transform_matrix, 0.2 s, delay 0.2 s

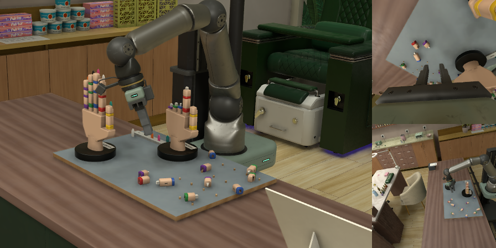R 206 -496 140, 30 18 -94, -74 66 -11, 27. Base. Camera 1429 -1541 670, -68 66 -30, 69 72 3
matrix: -0.598 -0.742 0.303 0.206 -0.730 0.660 0.178 -0.496 -0.332 -0.115 -0.936 0.140; gripper: 0.027
base: 0.000 0.000 0.000

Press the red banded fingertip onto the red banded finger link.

matrix: -0.439 -0.886 0.149 0.237 -0.884 0.456 0.105 -0.530 -0.161 -0.086 -0.983 0.106
